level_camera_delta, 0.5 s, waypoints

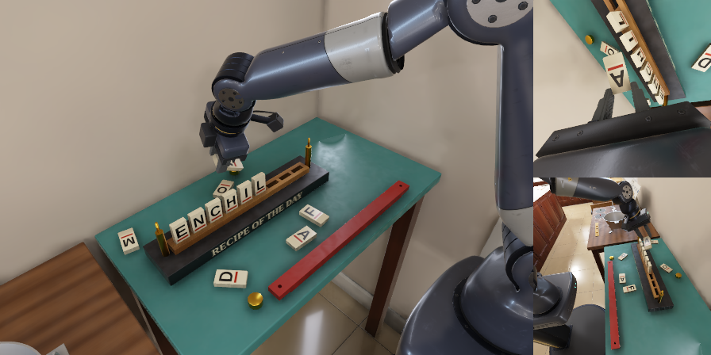R -113 426 598, -29 89 35, 35 44 -83, 33. Camera 626, -2 62 78, 100 3 0

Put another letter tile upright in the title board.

R496431576497532563489
